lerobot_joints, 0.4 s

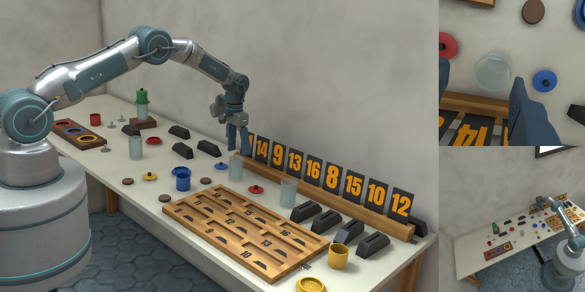R joints -2 62 58 0 59 3, 756 31 118, 0 0 -100, 0 100 0, 74. Torso joints 246. Base. Camera -207 -1172 740, 56 74 -37, 81 -59 3
{"j1.pos": -2.5, "j2.pos": 62.4, "j3.pos": 58.2, "j4.pos": -0.1, "j5.pos": 59.0, "j6.pos": 2.6, "grip.pos": 82, "t1.pos": 246.4, "forward.pos": 0.0, "left.pos": 0.0, "turn_left.pos": 0.0}

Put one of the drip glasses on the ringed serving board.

{"j1.pos": -2.5, "j2.pos": 62.9, "j3.pos": 58.9, "j4.pos": -0.1, "j5.pos": 57.7, "j6.pos": 2.6, "grip.pos": 82, "t1.pos": 246.4, "forward.pos": 0.0, "left.pos": 0.0, "turn_left.pos": 0.0}
